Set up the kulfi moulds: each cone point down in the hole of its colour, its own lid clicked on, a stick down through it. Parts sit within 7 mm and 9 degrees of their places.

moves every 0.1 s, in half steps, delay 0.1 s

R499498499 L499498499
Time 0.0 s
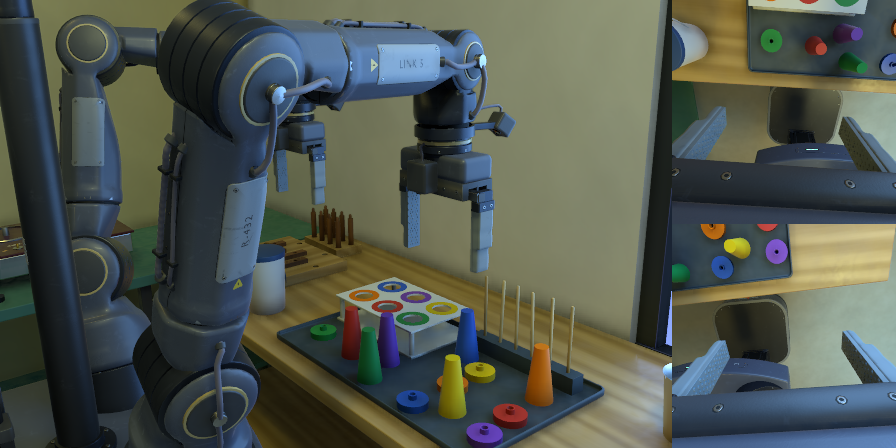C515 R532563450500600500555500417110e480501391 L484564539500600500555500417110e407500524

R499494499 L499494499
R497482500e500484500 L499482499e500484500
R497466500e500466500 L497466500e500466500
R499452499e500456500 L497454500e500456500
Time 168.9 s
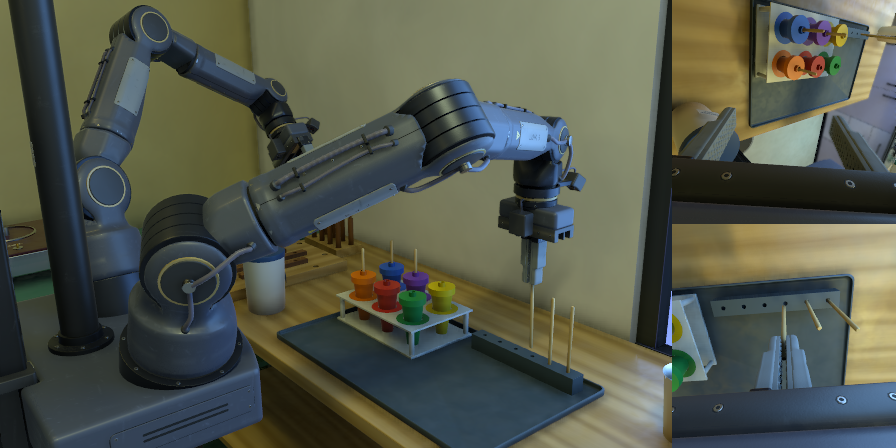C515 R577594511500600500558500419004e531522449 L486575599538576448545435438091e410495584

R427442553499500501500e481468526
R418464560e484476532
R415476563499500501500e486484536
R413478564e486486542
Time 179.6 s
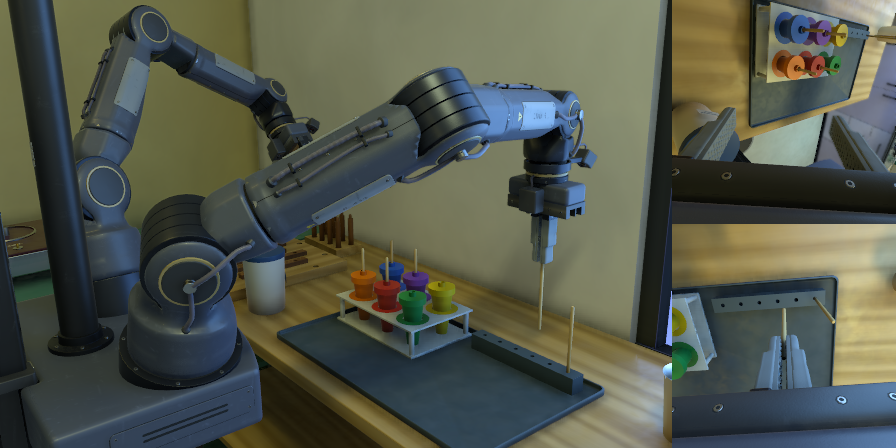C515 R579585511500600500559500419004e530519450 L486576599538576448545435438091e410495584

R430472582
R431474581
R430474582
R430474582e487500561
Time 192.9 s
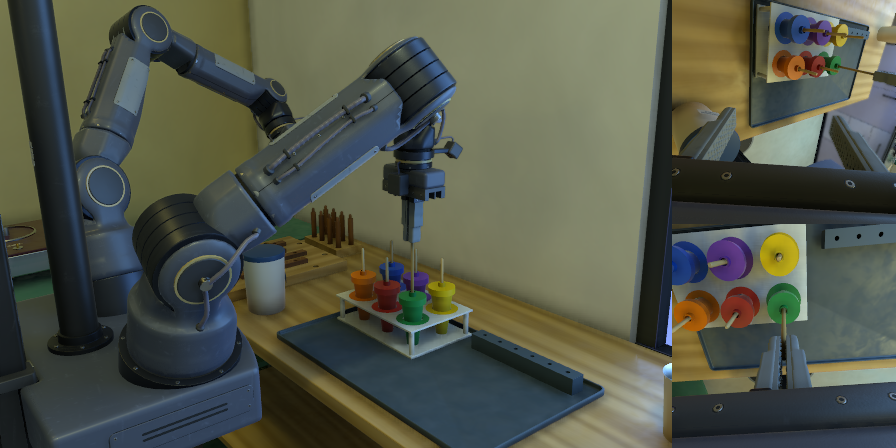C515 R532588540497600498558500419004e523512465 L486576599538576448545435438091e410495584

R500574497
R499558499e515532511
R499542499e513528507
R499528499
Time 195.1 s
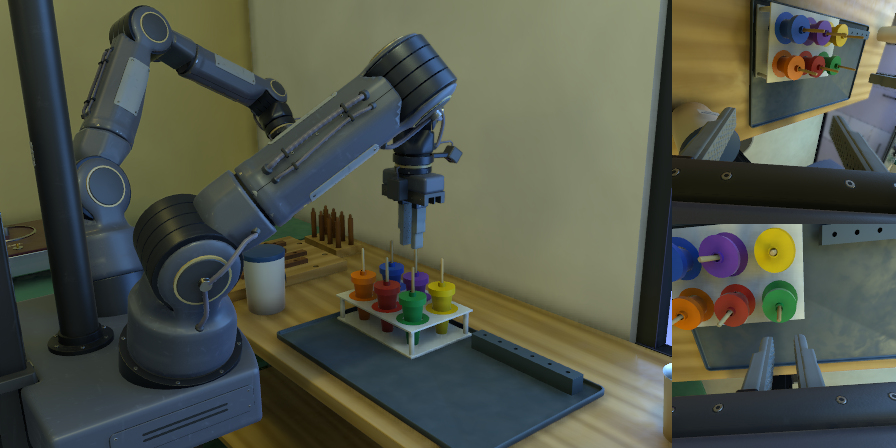C515 R531586537497600498558500419026e523511463 L486576599538576448545435438091e410495584

R476468420503500497539
R476476420
R479484434501500499518
R487488455
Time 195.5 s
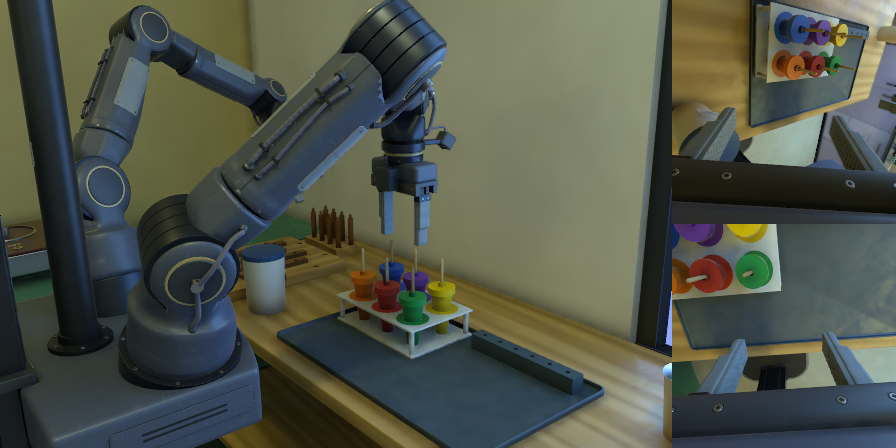C515 R526579520500600500558500419079e517501447 L486576599538576448545435438091e410495584

R492492473
hold
hold
hold
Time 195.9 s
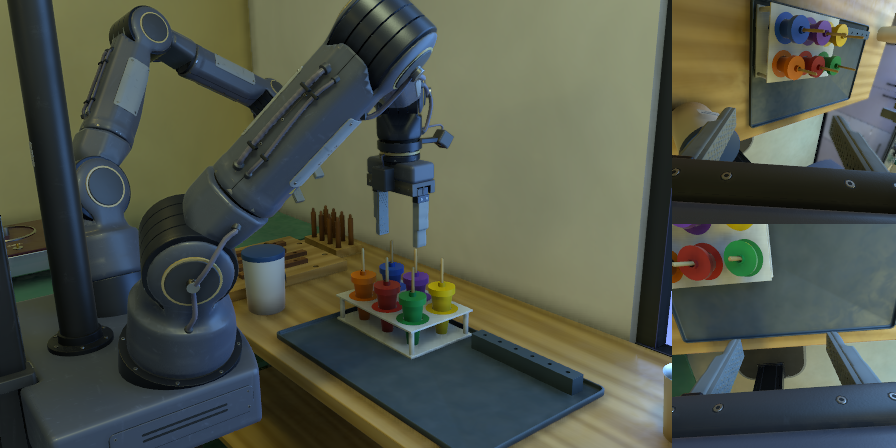C515 R525578516500600500558500419080e514497441 L486576599538576448545435438091e410495584

hold
hold
hold
hold
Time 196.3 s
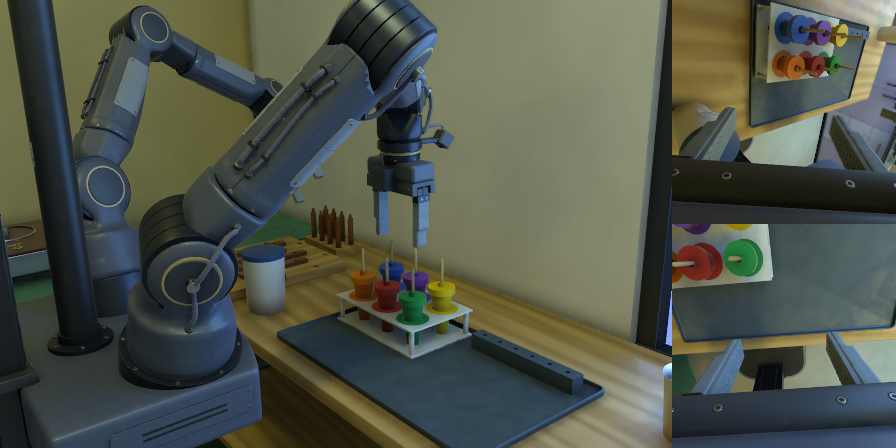C515 R525578516500600500558500419080e514497441 L486576599538576448545435438091e410495584

hold
hold
hold
hold
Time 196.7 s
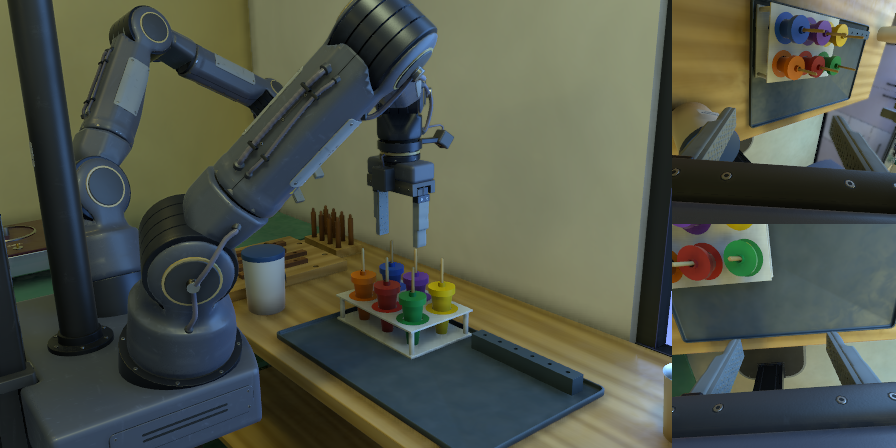C515 R525578516500600500558500419080e514497441 L486576599538576448545435438091e410495584

done
